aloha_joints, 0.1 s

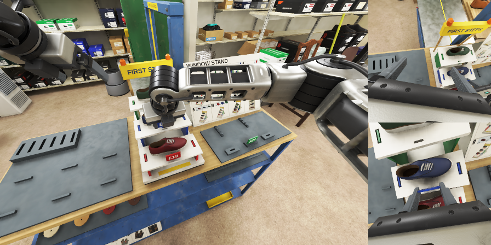R joints 91 9 -92 98 -113 79 72, 452 72 1016, 40 15 -90, 35 -94 0, 49. L joints 101 69 -74 122 -103 87 52, 466 280 1180, 62 0 -79, 0 -100 0, 110. Torso joints 459. Base. Camera 122 1 1336, 72 0 -69, 1 -100 0
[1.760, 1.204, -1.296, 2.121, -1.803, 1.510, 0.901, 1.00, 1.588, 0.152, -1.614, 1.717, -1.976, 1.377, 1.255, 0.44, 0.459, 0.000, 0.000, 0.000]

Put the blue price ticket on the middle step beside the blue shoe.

[1.760, 1.204, -1.296, 2.121, -1.803, 1.510, 0.901, 1.00, 1.584, 0.153, -1.618, 1.722, -1.982, 1.374, 1.260, 0.35, 0.459, 0.000, 0.000, 0.000]
